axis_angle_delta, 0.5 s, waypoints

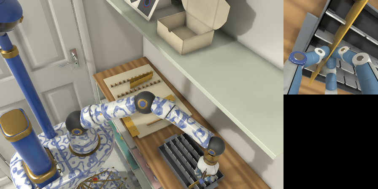R 422 -483 60, -2 -1 -100, 11 99 -1, 2, tips 0 -10 147, 6 5 147, -7 5 146. Base. Camera -97 -723 1126, 41 57 -72, 80 -60 -1

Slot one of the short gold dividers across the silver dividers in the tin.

position: -0.1 -0.7 1.7; gripper: 1.6; thumb: 0.0 -0.6 -0.1; index: 0.6 0.3 -0.1; middle: -0.5 0.3 -0.1
base: 0.0 0.0 0.0
